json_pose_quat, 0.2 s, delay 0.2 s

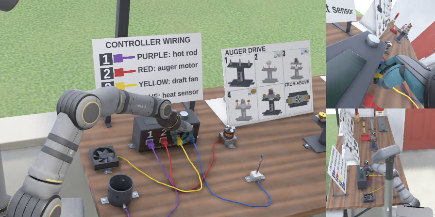R 500 388 52, -2 21 -98, 99 12 1, 12, tips 10 27 104, 18 50 105, 5 52 105. Base. Camera 166 -710 976, 19 80 -57, 98 -15 11
{"arm": {"position": [0.500, 0.388, 0.052], "rotation": [0.076, -0.661, -0.743, -0.071], "gripper": 0.012, "thumb": [0.010, 0.027, 0.104], "index": [0.018, 0.050, 0.105], "middle": [0.005, 0.052, 0.105]}, "base": [0.000, 0.000, 0.000]}

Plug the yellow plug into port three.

{"arm": {"position": [0.493, 0.402, 0.051], "rotation": [0.074, -0.689, -0.717, -0.075], "gripper": 0.000, "thumb": [0.018, 0.061, 0.085], "index": [0.016, 0.026, 0.093], "middle": [0.005, 0.038, 0.099]}}
